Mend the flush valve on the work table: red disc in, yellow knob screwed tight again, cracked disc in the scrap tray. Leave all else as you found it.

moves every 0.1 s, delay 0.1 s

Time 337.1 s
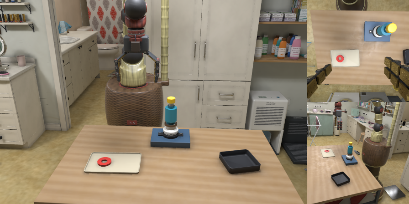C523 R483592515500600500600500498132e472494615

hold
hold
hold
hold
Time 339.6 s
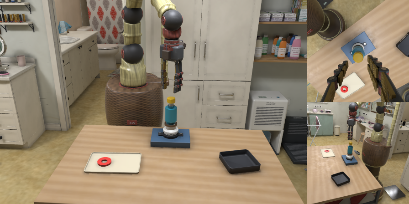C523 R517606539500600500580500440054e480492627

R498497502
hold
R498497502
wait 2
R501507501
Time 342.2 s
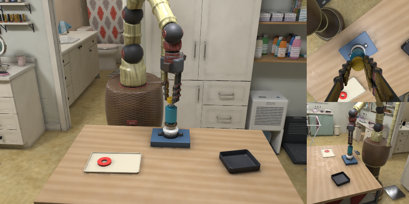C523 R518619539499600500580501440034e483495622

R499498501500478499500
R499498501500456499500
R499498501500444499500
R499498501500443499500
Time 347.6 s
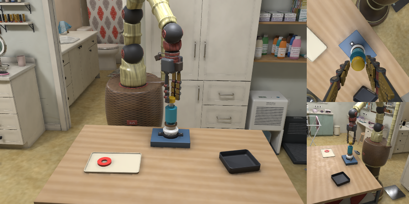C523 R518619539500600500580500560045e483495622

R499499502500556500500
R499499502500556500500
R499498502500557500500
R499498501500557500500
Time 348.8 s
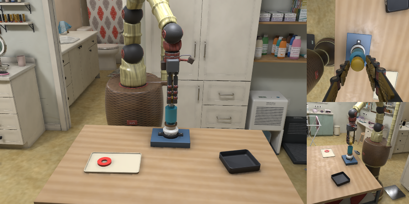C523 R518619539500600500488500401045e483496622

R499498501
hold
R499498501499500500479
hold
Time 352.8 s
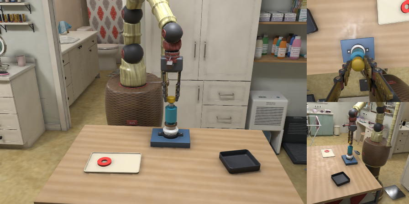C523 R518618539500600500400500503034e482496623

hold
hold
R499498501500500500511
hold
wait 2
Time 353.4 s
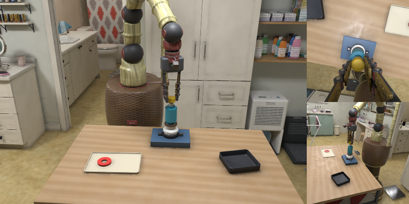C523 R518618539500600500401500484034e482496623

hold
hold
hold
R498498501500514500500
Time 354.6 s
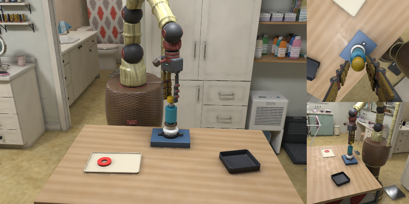C523 R518618539500600500457500590045e482496623

R499498502500557500500
R499499502500557500500
R499498501500557500500
R499498501500556500500
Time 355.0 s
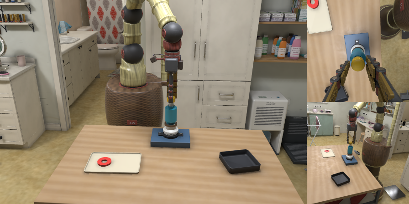C523 R518618539500600500533500594045e482496623

R499498501500557500500
R499499501500557500500
R499499501500557500500
R499498501500556500500
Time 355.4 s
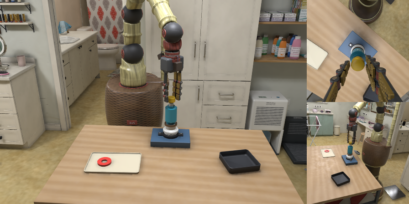C523 R518618539500600500590500543045e482496623

R498498501500556500500
R498498501500557500500
R499498502500557500500
R499498502500557500500
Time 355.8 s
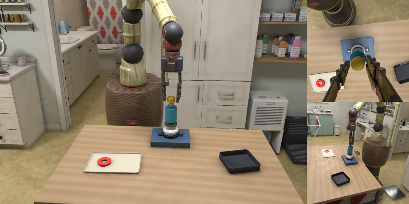C523 R518618539500600500597500476045e482496623

R499499501500557500500
R499499501500557500500
R499498501500556500500
R499498502500556500500
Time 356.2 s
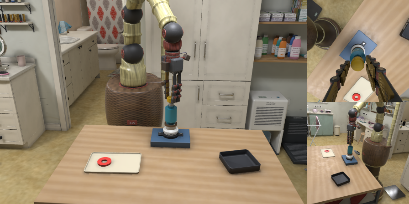C523 R518618539500600500543500410045e482496622

R499498501499556500500
R499499501499543500500
R499498501500522500500
Re502497495
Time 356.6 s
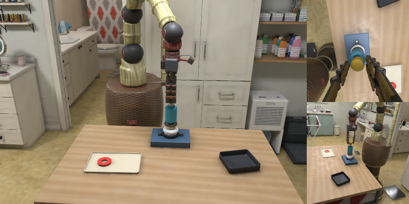C523 R518618539500600500478500402045e482496623

R499498501500501500479
hold
hold
hold
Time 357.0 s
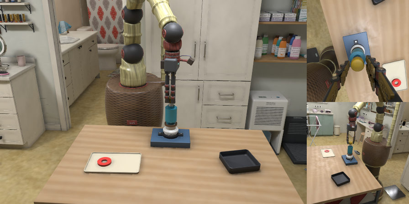C523 R518618539500600500476500403045e482496622

hold
hold
hold
hold
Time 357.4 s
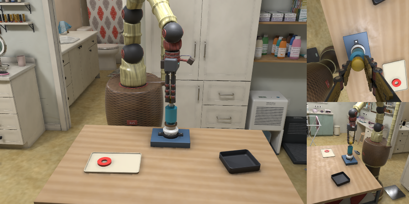C523 R518618539500600500476500403035e482496622

hold
hold
hold
R499498501500486500500
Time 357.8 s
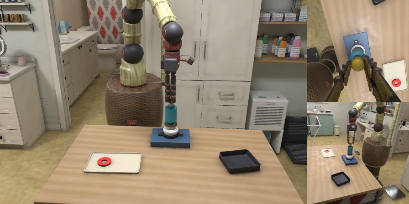C523 R518618539500600500476500403034e483496622

R499498501500465500500
R499498501500449499500
R499498501500444499500
R499498500500443499500
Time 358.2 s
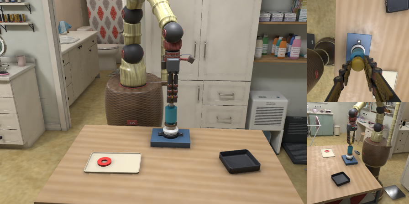C523 R518618539500600500525500403034e482495623

R499498500500443500500
R499498500500443500500
R499498500500443499500
R499498500500443499500
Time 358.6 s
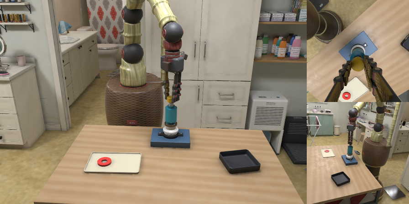C523 R518618539500600500586500450034e482496623

R499498500500443500500
R499498500500443500500
R499498500500443499500
R499498500500444499500
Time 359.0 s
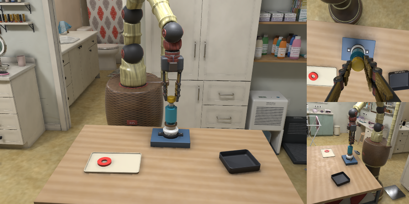C523 R518618539500600500597500526034e482496622

R499498500500444499500
R499498500500443499500
R499498500500443499500
R499498501500443499500
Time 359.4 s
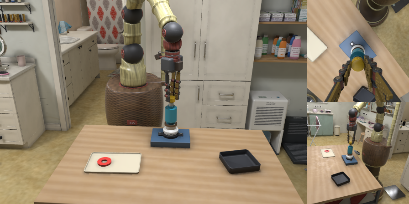C523 R518618539500600500550500587034e482496623

R499498501500443499500
R499498501500443499500
R499498501500443499500
R499498501500443500500
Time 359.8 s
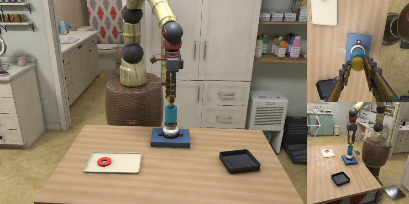C523 R518618539500600500474500597034e482496623

R499498501500443500500
R499498501500444500500
R499498501500444500500
R499498501500443500500
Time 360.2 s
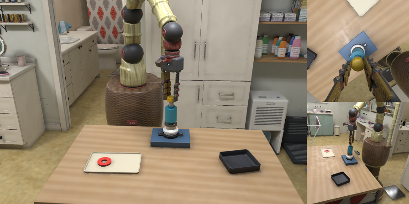C523 R518618539500600500414500550034e482496623

R499498501500443500500
R499498501500457500500
R499498501500478500500
hold
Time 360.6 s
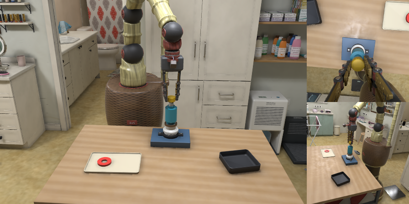C523 R518617539500600500401500486034e482496623

hold
R499498501500500500511
hold
hold
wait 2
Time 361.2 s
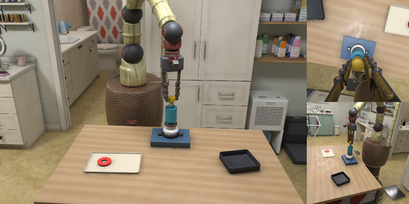C523 R518617539500600500401500484034e482496623

hold
hold
R499498501500514500500
R499498501500535500500
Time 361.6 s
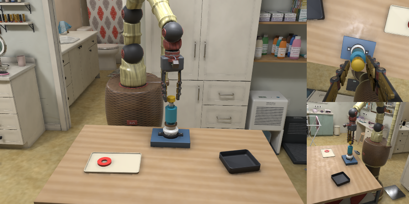C523 R518617539500600500401500484045e482496623

R499498501500552500500
R498499502500557500500
R498499501500558500500
R499499501500558500500
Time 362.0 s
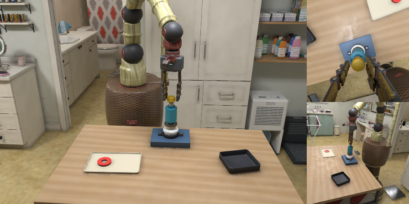C523 R518617539500600500410500543045e482496623

R499498501500558500500
R499498501500558500500
R499498501500558500500
R499498501500558500500
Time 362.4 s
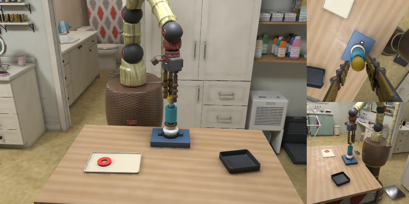C523 R518617539500600500478500598045e482496623

R499498502500558500500
R499498502500558500500
R499499501500558500500
R499499501500558500500
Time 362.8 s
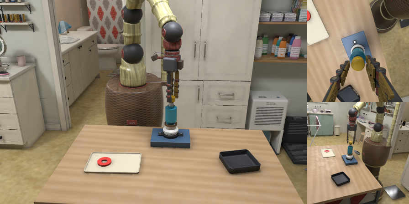C523 R518617539500600500546500589045e482496623

R499498501500558500500
R499498501500557500500
R499498501500557500500
R498499502500558500500
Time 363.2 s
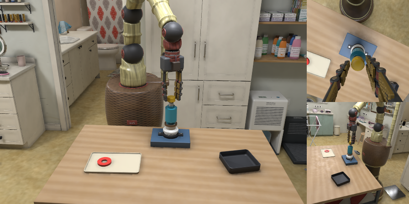C523 R518617539500600500598500519045e482496623

R499498502500558500500
R499498501500558500500
R499498501500558500500
R499499501500558500500
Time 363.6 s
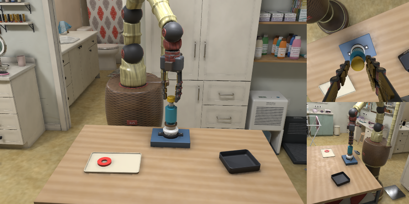C523 R518617539500600500582500443045e482496623

R499499502500558500500
R499498501500558500500
R499498501500558500500
R499498501500557500500
